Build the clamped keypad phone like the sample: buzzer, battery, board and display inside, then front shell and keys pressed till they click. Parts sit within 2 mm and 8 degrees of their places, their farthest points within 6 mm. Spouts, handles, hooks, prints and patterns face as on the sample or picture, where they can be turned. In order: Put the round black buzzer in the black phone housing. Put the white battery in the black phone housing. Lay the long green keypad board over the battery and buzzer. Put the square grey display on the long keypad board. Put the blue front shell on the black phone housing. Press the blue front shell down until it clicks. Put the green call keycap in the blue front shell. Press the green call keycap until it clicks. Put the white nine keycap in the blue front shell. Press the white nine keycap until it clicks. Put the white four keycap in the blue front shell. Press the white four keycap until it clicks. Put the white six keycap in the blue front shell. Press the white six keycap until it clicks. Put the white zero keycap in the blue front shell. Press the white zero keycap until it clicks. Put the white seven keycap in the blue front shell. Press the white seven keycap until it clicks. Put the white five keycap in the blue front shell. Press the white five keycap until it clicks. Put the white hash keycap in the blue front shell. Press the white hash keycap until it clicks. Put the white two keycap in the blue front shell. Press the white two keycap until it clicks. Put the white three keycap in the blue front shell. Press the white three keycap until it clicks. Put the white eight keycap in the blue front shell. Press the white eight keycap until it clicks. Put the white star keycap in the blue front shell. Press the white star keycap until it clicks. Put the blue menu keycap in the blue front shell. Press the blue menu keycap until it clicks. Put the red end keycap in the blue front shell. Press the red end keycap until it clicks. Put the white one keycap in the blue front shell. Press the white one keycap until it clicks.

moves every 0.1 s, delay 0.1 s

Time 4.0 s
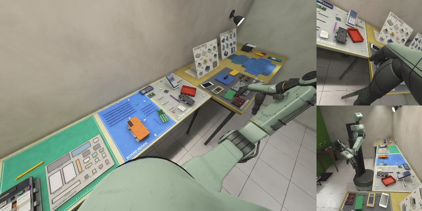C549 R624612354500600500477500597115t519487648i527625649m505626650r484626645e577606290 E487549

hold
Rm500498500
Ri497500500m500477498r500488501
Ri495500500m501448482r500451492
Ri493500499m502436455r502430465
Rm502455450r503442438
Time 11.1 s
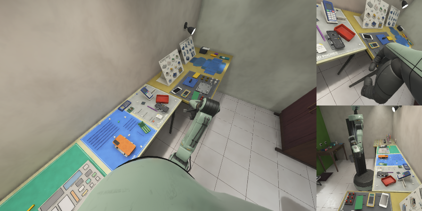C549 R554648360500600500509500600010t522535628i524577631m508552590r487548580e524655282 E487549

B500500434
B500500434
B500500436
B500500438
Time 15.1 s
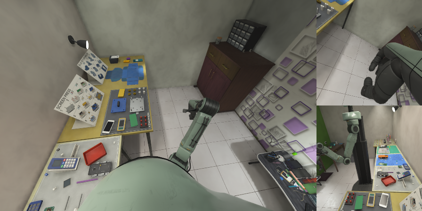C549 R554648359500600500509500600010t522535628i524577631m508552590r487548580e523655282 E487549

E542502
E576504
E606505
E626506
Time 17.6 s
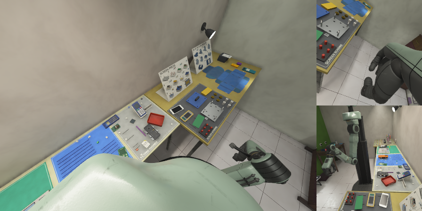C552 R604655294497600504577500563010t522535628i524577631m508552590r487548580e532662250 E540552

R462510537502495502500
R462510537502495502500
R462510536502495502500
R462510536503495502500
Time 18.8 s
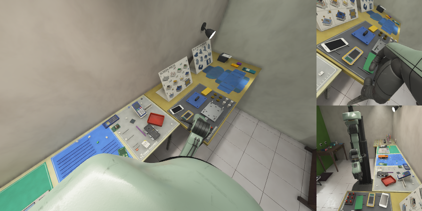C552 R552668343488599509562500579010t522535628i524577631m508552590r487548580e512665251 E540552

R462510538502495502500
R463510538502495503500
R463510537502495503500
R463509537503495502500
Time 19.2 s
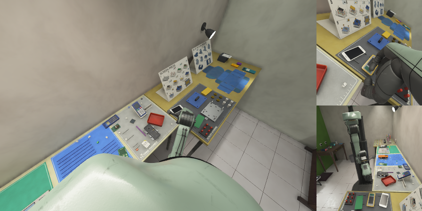C552 R535673359484598510555501583010t522535628i524577631m508552590r487548580e511664257 E540552

R462509537502495502500
R462510538502495503500
R463510538502495503500
R463510538502496503500
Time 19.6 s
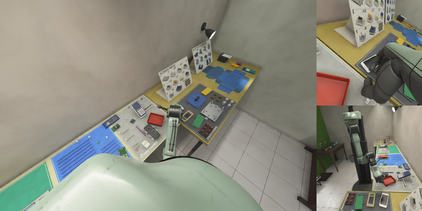C552 R518677375480597510549501587010t522535628i524577631m508552590r487548580e510663265 E540552

R462509538502496502500
R462509538502495502500
R463509538502495503500
R464510538502495503500
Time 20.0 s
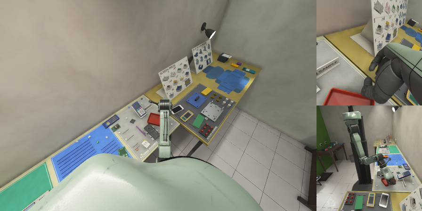C552 R501682391476597510542501591010t522535628i524577631m508552590r487548580e507660276 E540552

R463509538502495502500
R463509538502496502500
R463509538502496503500
R463509538502495503500
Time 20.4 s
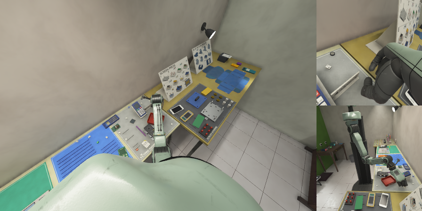C552 R484686408472596510536501593010t522535628i524577631m508552590r487548580e502654289 E540552

R463509539502495502500
R464509537502496502500
R467509535501496502500
R473510529501497502500
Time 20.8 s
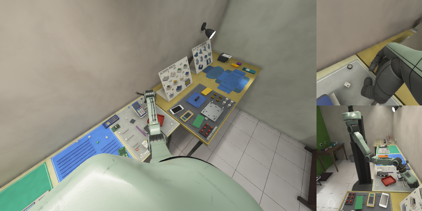C552 R467691423469595508528501596010t522535628i524577631m508552590r487548580e496644304 E540552

R480510523502498502500
R488510515
R494507509501499501500
R499504504
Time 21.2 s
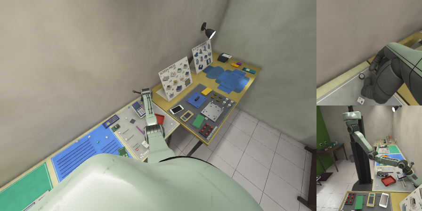C552 R460695430467594508525501597010t522535628i524577631m508552590r487548580e493637311 E540552

hold
hold
hold
hold
hold
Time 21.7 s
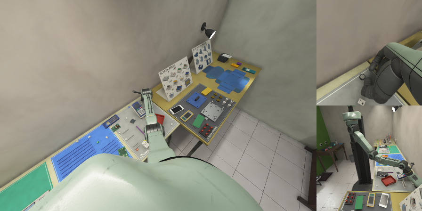C552 R460695430467594509525500597010t522535628i524577631m508552590r487548580e493637311 E540552

R498502501
R495504501
R494505501
R494506501
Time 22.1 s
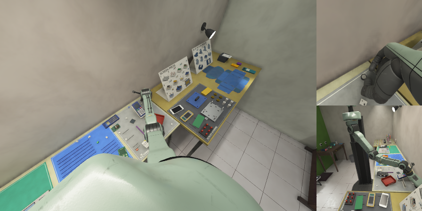C552 R458697431467594509526500597010t522535628i524577631m508552590r487548580e492636312 E540552

R494506501
R495505502
R497505501
R499504500
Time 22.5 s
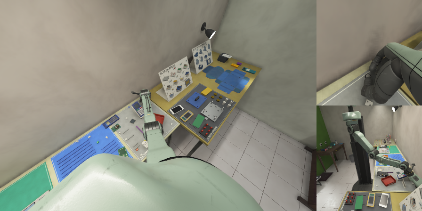C552 R456700431467594508525500597010t522535628i524577631m508552590r487548580e491634313 E540552

R501503500
hold
hold
Rt500502500i500498500
Rt500505500i500495500
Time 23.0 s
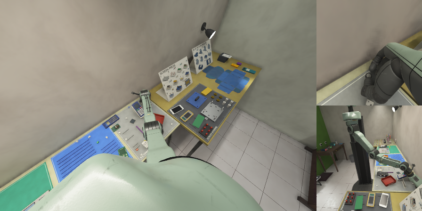C552 R456700432467594509525500597010t522536629i524576631m508552590r487548580e491634313 E540552

Ri500495500
Ri501495500
Ri501495500
Rt500501500i500498500
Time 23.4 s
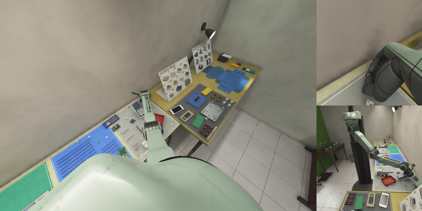C552 R456700432467594509525500597003t522540629i524571631m508552589r487548580e491634313 E540552

Rt500499499i500499499
Rt500502498i500497498m500500497r500500497
Ri501497498m500500496r500500496
Rt501505498i501495498m500500496
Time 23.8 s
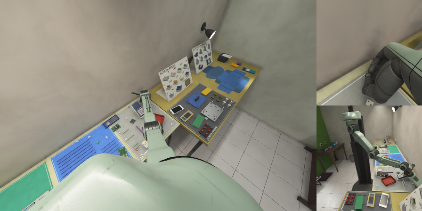C552 R456700431467594509525500597003t522539628i524570631m508552587r487548577e491634313 E540552

R500499500m500500496r500500497
R500496500m500500496r500500497
R500492499m500500496r500500497
R501490495500499500500m500500496r500501497
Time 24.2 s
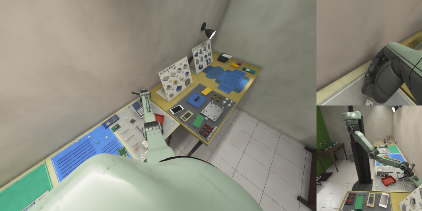C552 R456699431467594509526500597003t523539628i525570631m508552582r487548573e491635313 E540552

R502487491500497500500m500500496r500501497
R504482485500494500500
R506477480500492500500m500501497r500501497
R507473475500491500500
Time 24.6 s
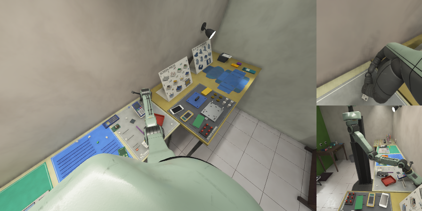C552 R458691425467594507518500598003t523539628i524570631m508553578r487550570e494641306 E540552

R508470471499489500500
R510474465499487500500m500501499r500502499
R512480458499484501500
R513488453499482501500
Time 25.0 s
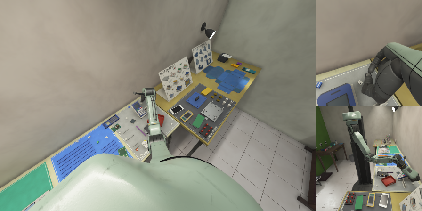C552 R462680409466594500499499600004t523539628i524570631m508554576r486552568e499649297 E540552

R513495451499482500500
R513503451499482500500
R513508451499481501500
R513511451498481501500
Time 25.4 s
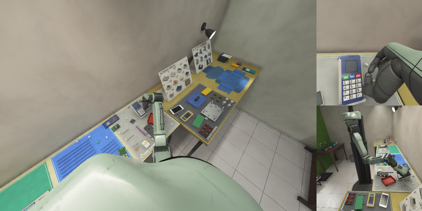C552 R468680388467594492473499596004t523539628i524570631m508554576r486552568e505657284 E540552

R514512451498482500500
R514512451499482500500
R513511451499482500500
R512511454499483500500
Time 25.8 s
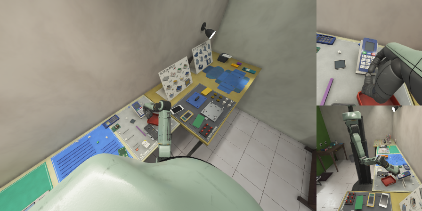C552 R474685366471594483448499586004t523539628i524570631m508554576r486552568e508661271 E540552

R511511457499484500500
R509512464498486500500
R507512472498489500500
R505511481499492500500
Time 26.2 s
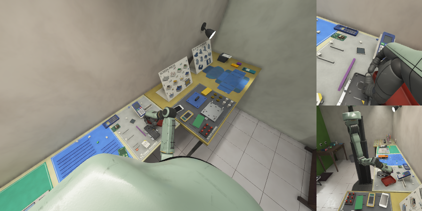C552 R479690348475594477431500573004t523539628i524570631m508554576r486552568e509664262 E540552

R503509489
R501505496499498500500
R501502499
hold
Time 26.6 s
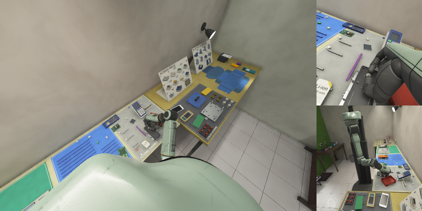C552 R480692347476594476429500571004t523539628i524570631m508554576r486552568e509664261 E540552

hold
R500501500
R501503500
R501503500
R500502500
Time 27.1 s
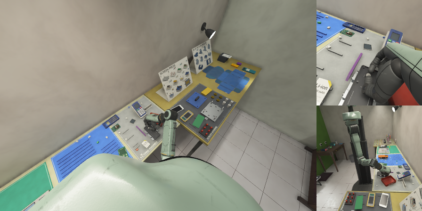C552 R480693347476594476429500571004t523539628i524570631m508554576r486552568e509664260 E540552

R500502500
R500502500
hold
hold
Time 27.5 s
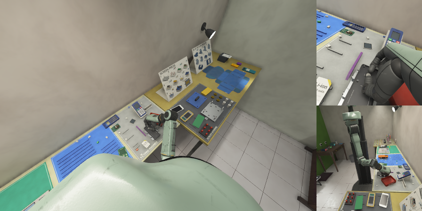C552 R480694347476594476429500571004t523539628i524570631m508554576r486552568e509664260 E540552

Rt500503499i501496498
R500500500t500501500i500499500
Rt500499500i500501500
hold
Rt500498500i500502500
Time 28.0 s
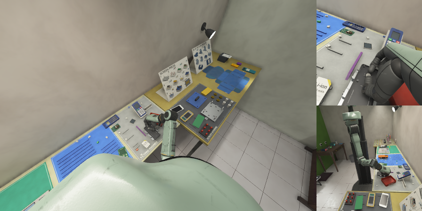C552 R480694347476594476429500571005t523539628i525570631m508554576r486552568e509664260 E540552

Rt500496500i499506500m500499506r500498505
Rt500498500m500499507r500497508
Rt499500500m500500507r500497508
R500499500m500500507r500499506
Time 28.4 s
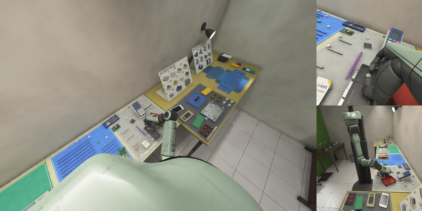C552 R480694347476594476429500571010t523536628i524576631m508553582r487549574e509664260 E540552

R501495500t500501500m500499506
R503491501r500500502
R511487504
R521485506m500500501r500500501
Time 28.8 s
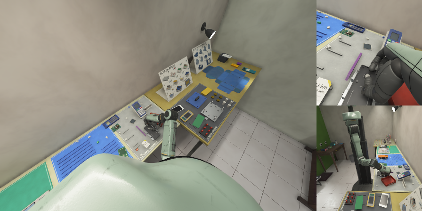C552 R481691347476594476429500571008t522537628i524576631m508552588r487549578e510664262 E540552

R530481509m500500501
R534481511i500499499r500500501
R532491510m500500501
R527502508
